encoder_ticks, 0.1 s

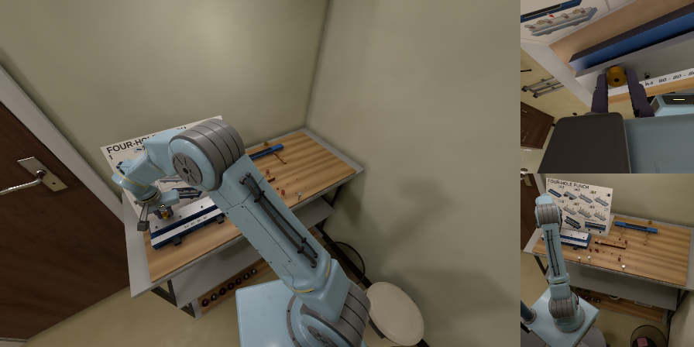R joints -42 41 11 87 -25 61 29, 434 433 86, 0 0 -100, 18 -98 0, 25. Torso joints 472. Head -12 45. Camera 19 168 642, 69 -14 -71, -20 -98 0
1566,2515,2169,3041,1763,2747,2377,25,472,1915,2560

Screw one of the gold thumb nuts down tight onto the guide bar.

1519,2520,2084,3027,1829,2753,2639,0,472,1916,2560
